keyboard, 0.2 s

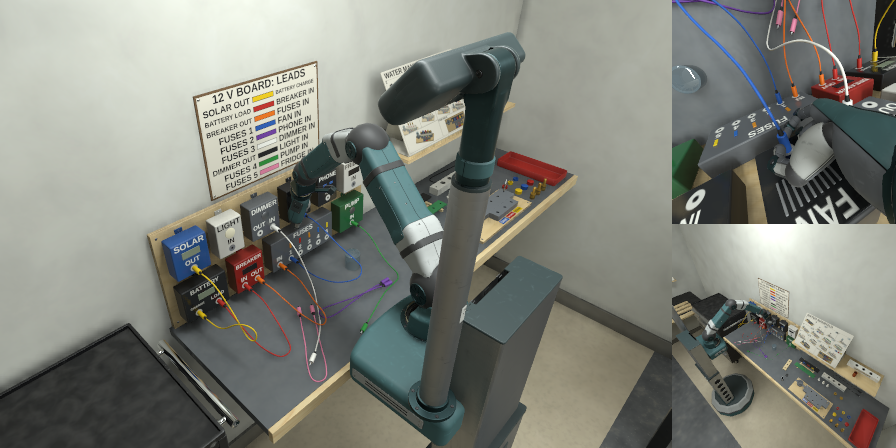R -113 889 1341, 7 59 81, -46 74 -50, 4, tips 21 34 105, 21 61 107, 6 45 63. Base. Camera 1951, 0 57 82, 100 0 0

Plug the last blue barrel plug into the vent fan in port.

> a1 r9 s11 q1 z24 thumb -3 -16 5 index -3 22 6 middle 0 -1 6
